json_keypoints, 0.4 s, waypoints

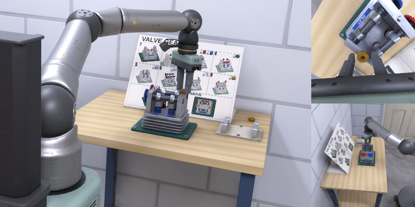R 643 -171 152, 0 0 -100, 68 73 0, 36. Camera -808 -460 545, 92 24 -29, 28 -96 8
{"arm": {"points": [642.2, -170.4, 272.3, 623.6, -191.3, 152.2, 661.9, -149.8, 152.4]}}

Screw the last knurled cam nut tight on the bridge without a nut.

{"arm": {"points": [645.7, -177.1, 298.3, 630.2, -198.7, 177.9, 667.9, -156.6, 178.8]}}
